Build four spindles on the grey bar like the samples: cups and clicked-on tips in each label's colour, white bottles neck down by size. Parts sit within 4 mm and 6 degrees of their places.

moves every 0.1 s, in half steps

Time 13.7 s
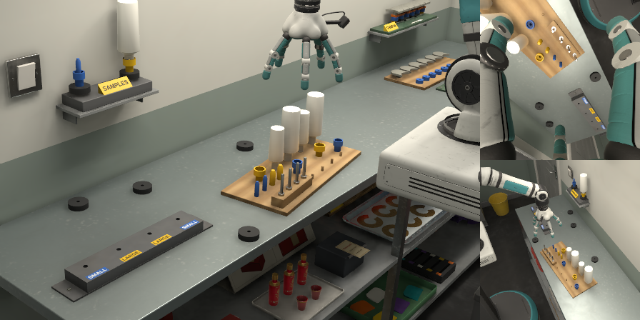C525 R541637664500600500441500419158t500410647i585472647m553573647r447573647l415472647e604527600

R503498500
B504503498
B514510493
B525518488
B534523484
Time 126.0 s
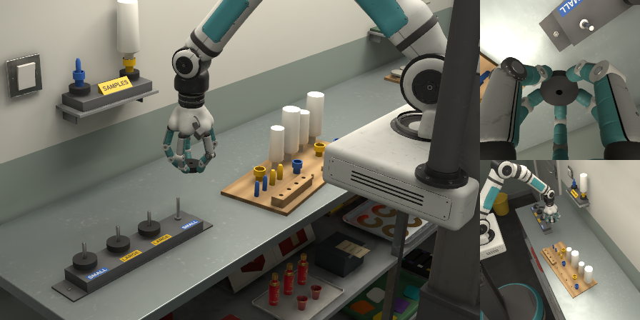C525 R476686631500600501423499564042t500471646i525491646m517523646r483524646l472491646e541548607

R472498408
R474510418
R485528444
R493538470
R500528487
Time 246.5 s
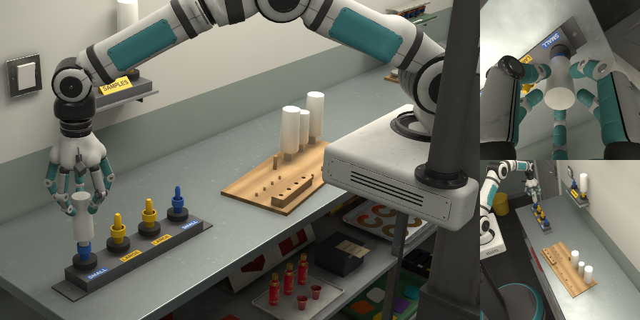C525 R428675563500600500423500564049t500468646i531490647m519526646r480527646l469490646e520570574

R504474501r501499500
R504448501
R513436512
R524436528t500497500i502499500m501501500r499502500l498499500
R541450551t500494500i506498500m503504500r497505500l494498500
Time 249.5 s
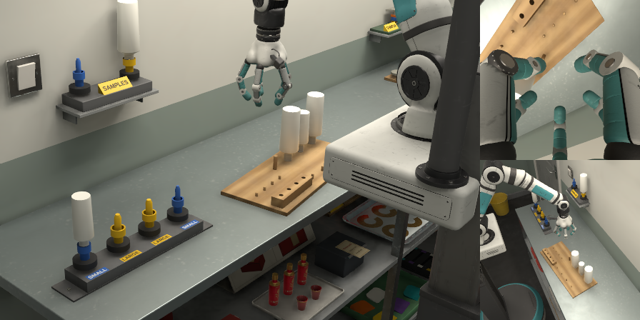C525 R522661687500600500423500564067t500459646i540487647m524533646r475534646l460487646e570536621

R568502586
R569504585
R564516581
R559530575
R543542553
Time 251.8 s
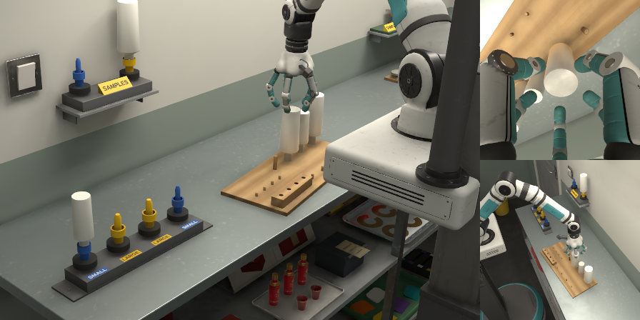C525 R541676712500600500423500564067t500459646i540487647m524533646r475534646l460487646e573548640

R500530497i499500500m500499500r501499500l501500500
R501524498t500504500i495501500m498497500r503496500l504501500
R501518498
R501508498i495502500m497497500r503496500l504501500
Rt500504500i495502500m497497500r503496500l504501500
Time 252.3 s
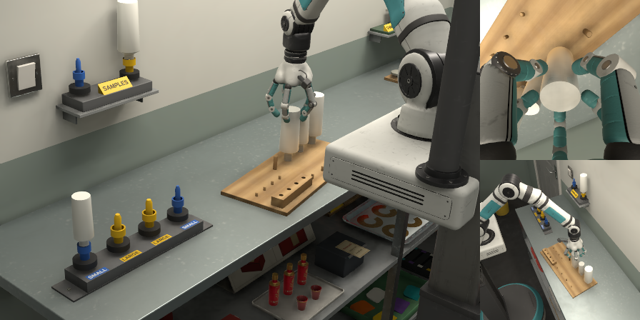C525 R540682712500600500423500564059t500462646i535488647m522531646r478530646l464488646e572551643

Ri495502500m497497500r503496500l504501500
Rt500504500i495502500m498496500r503496500l504501500
Rt500503501i495502500m498496500r503496500l504501500
Rt500503501i495502500m498496500r503496500l504501500
Rt500504500i498501500m497497500r501499500l504502500
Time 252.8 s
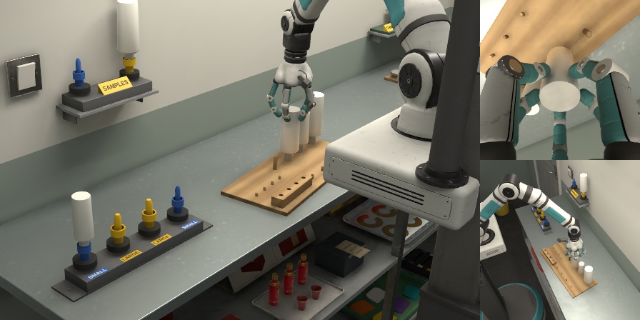C525 R540682712500600500423500564048t500467647i529490647m519526646r481525647l469490646e572551643

Rt500505500i500500499m497497500r500501500l504502500
Rt500501500i497501499m499499500r502498499l501501500
Rt500506498i489504496m495492497r507491496l509502497
R501496498t500512494i481506491m489485491r512483491l517505492
R501476498t500516492i476508488m486480488r515479488l523507488
R501446498
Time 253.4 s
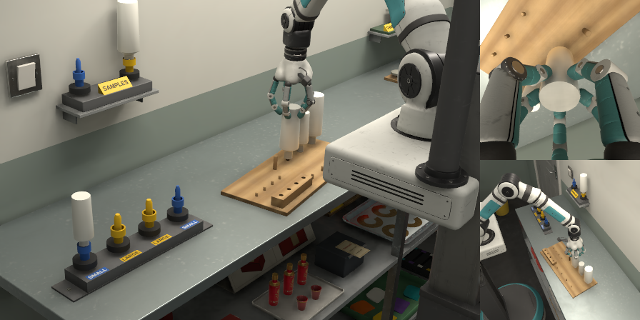C525 R540679712500600500423500564043t500470646i527491646m517524646r482524646l471491646e572550642

R501418496m487482489r515481488
R496400492
R482396477
R470404457
R457428437
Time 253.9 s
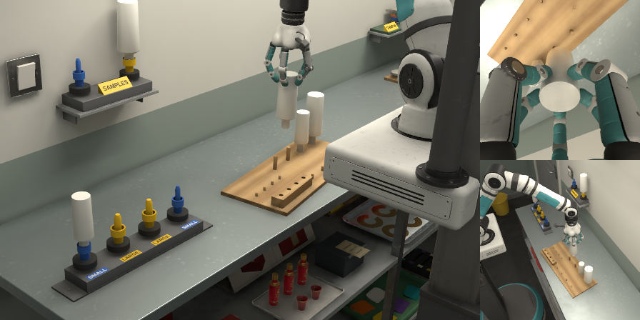C525 R535653705500600501423499564043t500471646i527491646m517524646r483524646l471491646e576539629

R445454423
R438474416
R436486412
R436492412
R436494412
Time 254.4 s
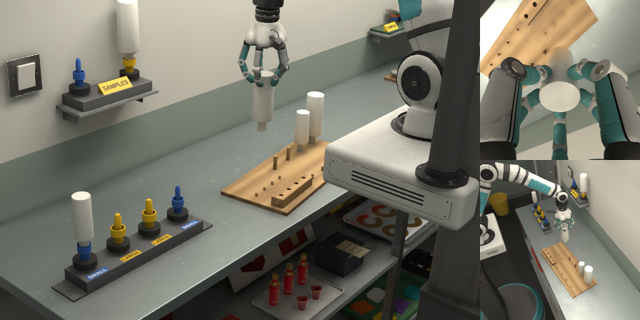C525 R518648681500600501423500564043t500471646i527491646m518524646r483524646l471491646e573532615

R438494413
R438492413
R436492412
R436492412i478509489l522506489
R438492413
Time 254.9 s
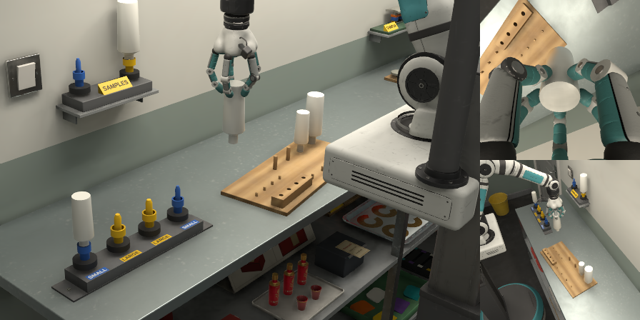C525 R499647657500600501423500564043t500471646i527491646m517524646r483524646l471491646e569531606

R438492413
R438492413
R438492413
R438492413
R438494413
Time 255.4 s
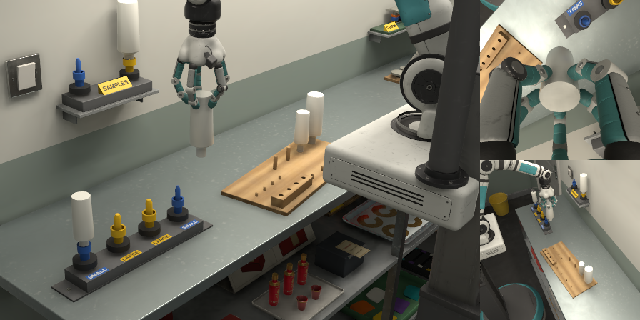C525 R481646632500600501423500564043t500471646i527491646m517524646r482524646l471491646e563532599

R437494415
R437492415
R440492414
R438492413
R438492413
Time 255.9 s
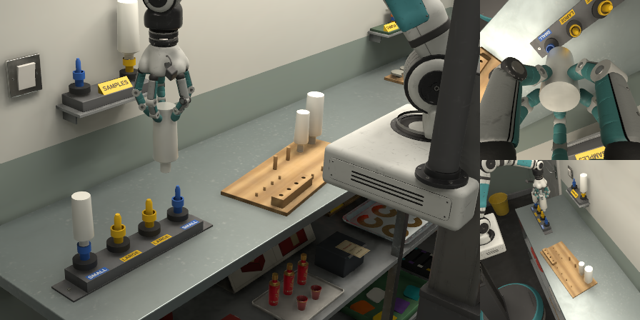C525 R462644608500600501423500564043t500471646i528491646m517524646r482524646l471491646e553536592

R438492413
R438492413
R440494414
R445504423
R455518436
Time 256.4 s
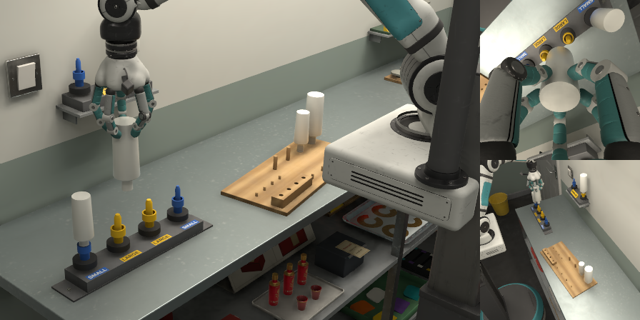C525 R445645585501600501423500564043t500471646i528491646m517524646r482524646l471491646e541544585

R471538458
R487548480
R499536494
R503514500
hold
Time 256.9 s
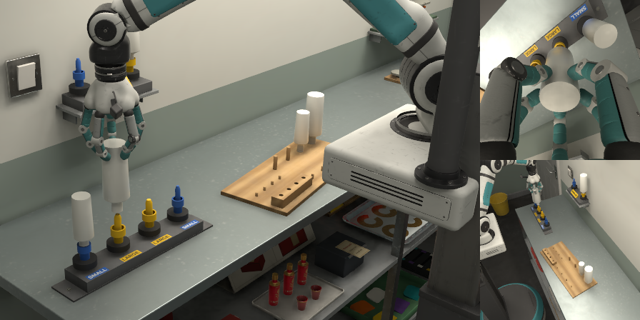C525 R442654581500600500423500564043t500471646i527491646m517524646r482524646l471491646e535549582

hold
R503496500
Rm488481489
Ri479510490
R506496502
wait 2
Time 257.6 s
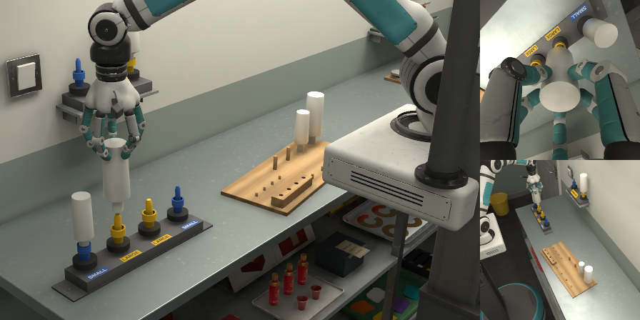C525 R442654581500600500423500564043t500471646i528491647m518524646r483524646l471491646e536549582

hold
R503500500
R503504500
R501506498
R503508500
R502508501
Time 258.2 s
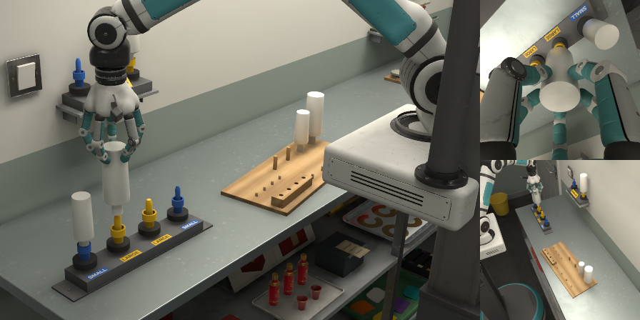C525 R442656580500600500423500564043t500471646i528491647m518524646r483524646l471491646e535550582

R503506502
R504506501
R506508499
R504508498
R503508500
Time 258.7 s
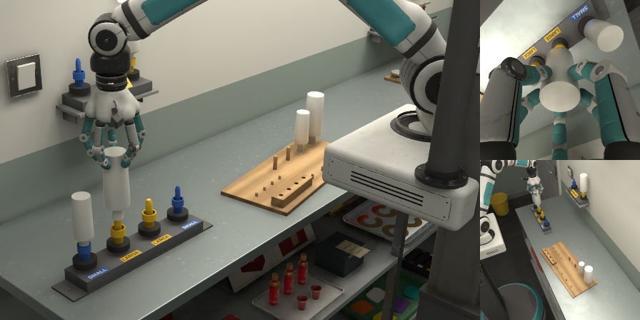C525 R442659580500600500423500564043t500471646i528491647m518524646r483524646l471491646e534551582

R503508500
R504508501
R504508501
R504508501
R503508500
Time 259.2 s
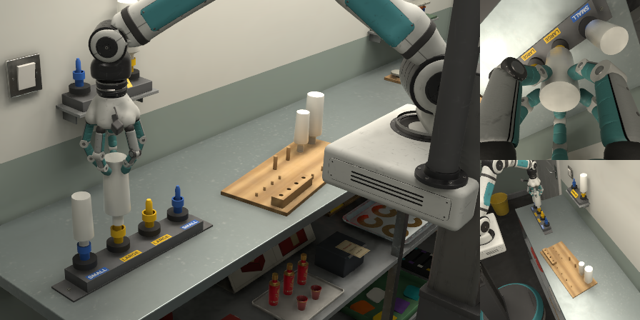C525 R442662581500600500423500564043t500471646i528491647m518524646r483524646l471491646e533552582

R503506500
R503506500
R504508501
R504508501
R503508500
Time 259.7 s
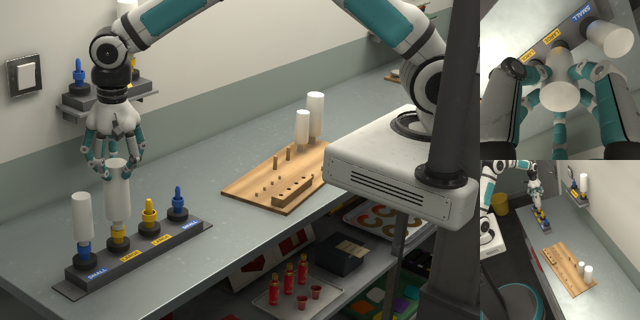C525 R442665580500600500423500564043t500471646i528491647m518524646r483524646l471491646e532553582

R503508500t500512495i482508491m489484491r512485491l518504491
R503508500t500505498i493503497m496494497r505494497l507502497
R504504501t500499500i500500501m501500500r500500501l499500500
R504500501i501500500r500501500
Rt500499500m500501500
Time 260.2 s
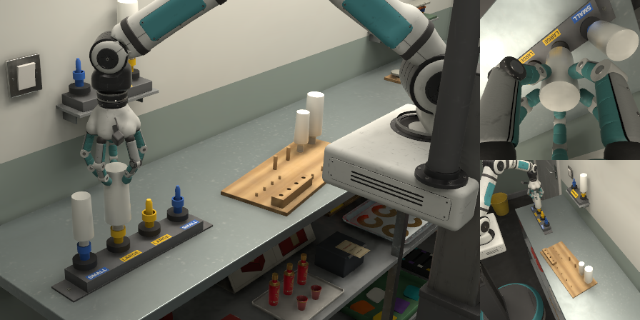C525 R442667580500600500423500564047t500469646i529491647m519526646r481525647l469490646e531554582

Ri501500500r500500499l500499500
Rt500498500i502500500m501502500r499502500l498499500
Rt500493500i508498500m504505500r496506500l494498500
Ri508497499m504505500r495506500l493498500
Rt500496500i505498499m503503500r497504500l496499500
Rm501501500r499501500
